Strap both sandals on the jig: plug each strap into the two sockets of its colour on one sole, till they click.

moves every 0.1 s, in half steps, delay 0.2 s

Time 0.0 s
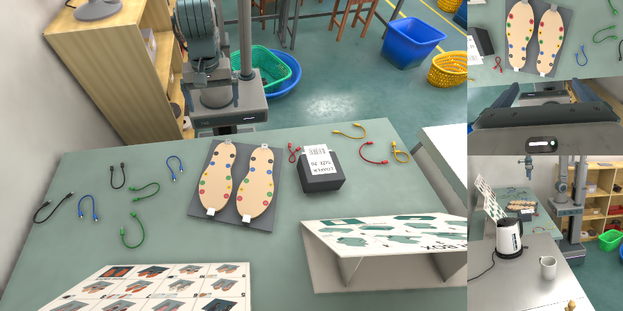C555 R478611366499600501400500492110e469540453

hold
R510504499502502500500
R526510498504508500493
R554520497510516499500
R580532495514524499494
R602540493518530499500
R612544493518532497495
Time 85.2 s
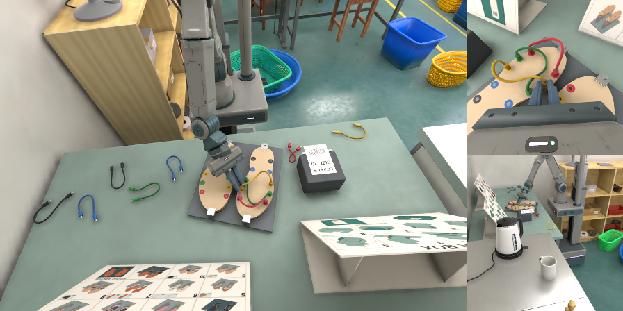C555 R493671334541573445420499440010e474552410

hold
hold
R498498500
R496492502
R490482507502502500500
R485472515504508502500
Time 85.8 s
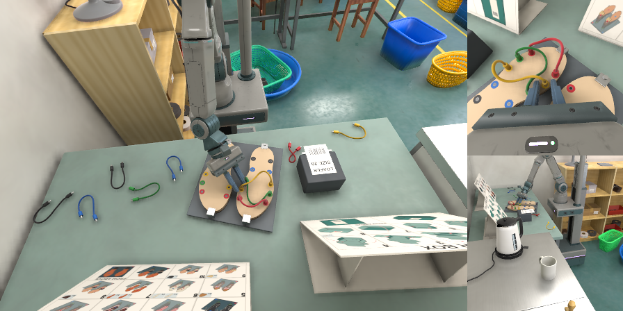C555 R493671334541573445420499440022e474551410

R477472520508518503500
R471480522514532507500
R471490520519538509503
R477496514517532509500
R483500509512524507500
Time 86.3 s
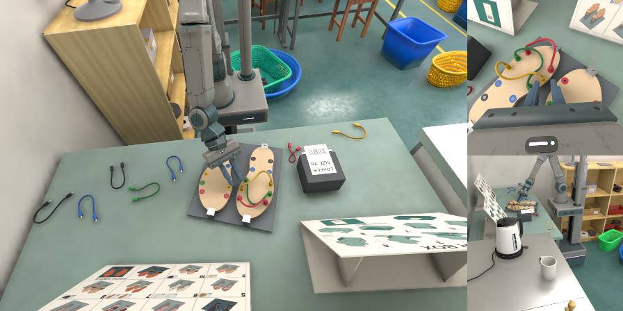C555 R489665337533577445414501450022e473547419

R484502507510520503500
R486500507510518503500
R486500505510518503500
R486500505510520503500
R486502507512522501500
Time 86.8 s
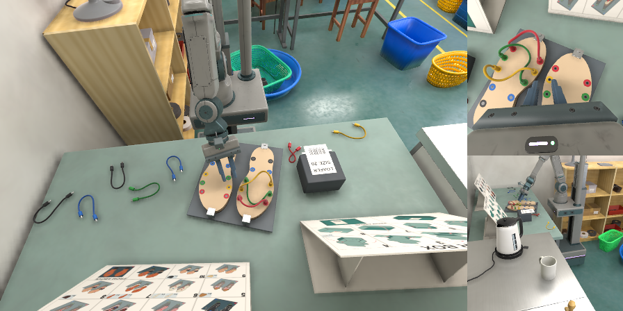C555 R484665340517584448405501470025e472545424

R487500509514522501500e547502507
R485502509514524501500e542504505
R482502507514526501503e540506503
R477504512518534501500e554510499
R469504516524544500500
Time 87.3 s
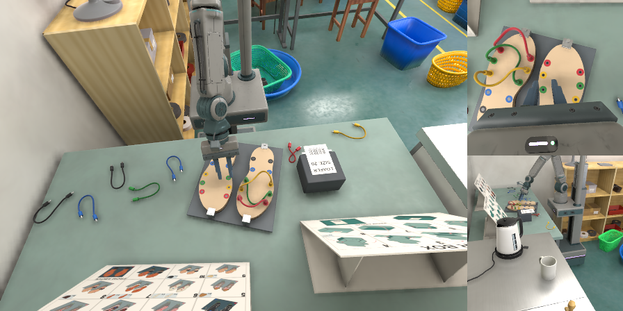C555 R481665342506589455401501488025e480546426

R463502518530552498500
R459500519530556494503
R459502519530556492500
R459502519529554488500
R461502519527554486500
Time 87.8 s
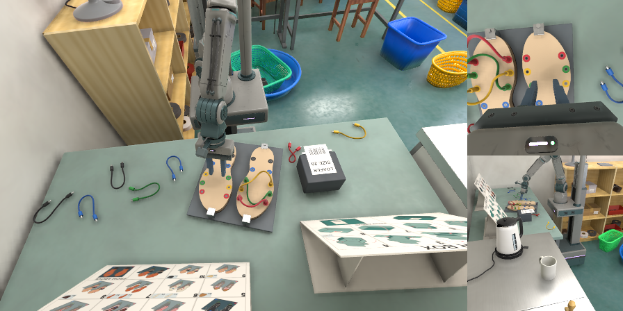C555 R473665346494597475403501526031e494549423

R461502517525554484503
R461502519525554480500
R461502519523554478500e491522450
R461500519521554477500
R463500518519554477503
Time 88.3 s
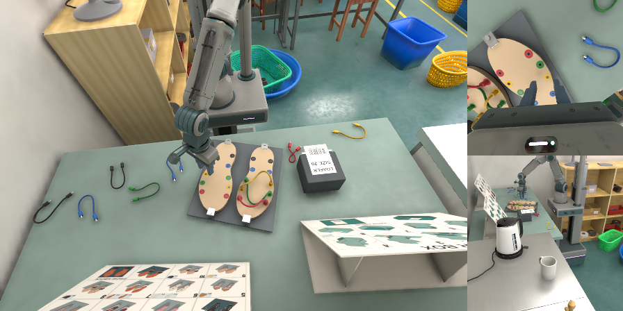C555 R463665350500600499426500567034e497554413

R461500519514554475500
R459502519512554473500
R461500519510554471500
R461500519508552469503
R461500519504552470500
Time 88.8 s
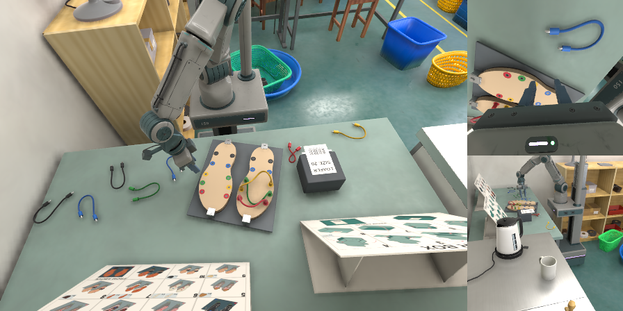C555 R454665355524597508465500594037e489558403

R461500521502554470500e448508477
R461500519498554470500e449508481
R461502519496554470503
R459500519494554470500
R461500519492554472500
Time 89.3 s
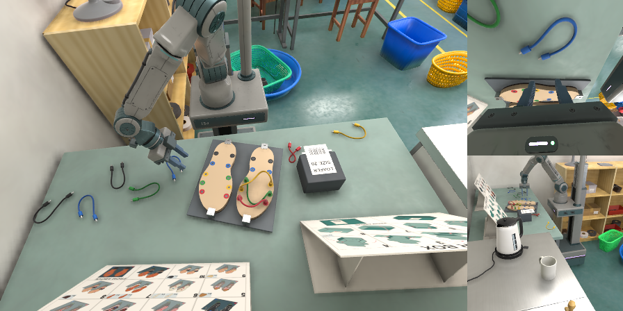C555 R444665360549587494512500599040e476560396

R467504516488554473500
R477512510484554475500
R486522503482552477500
R498526496483548479500e467520480
R504526494487540483500
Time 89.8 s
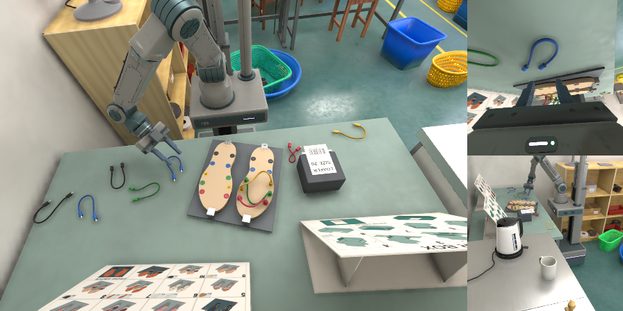C555 R436666364558571461556500583043e462561395

R504520494489528489500
R502510498494516494500
hold
hold
hold
